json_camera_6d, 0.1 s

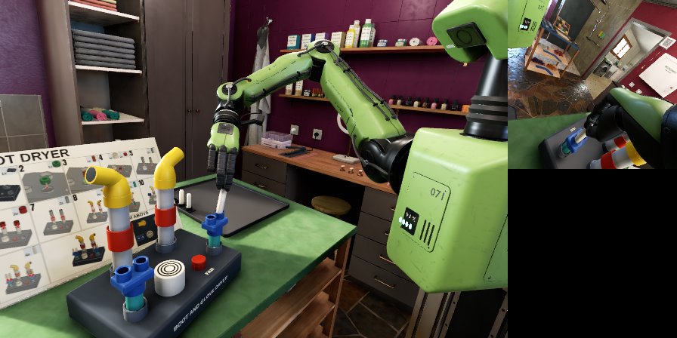R -67 33 610, -15 98 10, 5 11 -99, 0, tips 15 43 124, 24 52 126, 6 51 125, -10 41 60. Base. Camera 431, 7 -95 -30
{"arm": {"position": [-0.067, 0.033, 0.610], "rotation": [0.988, 0.141, 0.064, 0.048, 0.112, -0.993], "gripper": 0.000, "thumb": [0.015, 0.043, 0.124], "index": [0.024, 0.052, 0.126], "middle": [0.006, 0.051, 0.125], "ring": [-0.010, 0.041, 0.060]}, "base": [0.000, 0.000, 0.000]}

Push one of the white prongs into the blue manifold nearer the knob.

{"arm": {"position": [-0.069, 0.044, 0.612], "rotation": [0.988, 0.143, 0.056, 0.040, 0.111, -0.993], "gripper": 0.000, "thumb": [0.016, 0.055, 0.119], "index": [0.022, 0.045, 0.123], "middle": [0.006, 0.045, 0.122], "ring": [-0.010, 0.042, 0.057]}, "base": [0.000, 0.000, 0.000]}
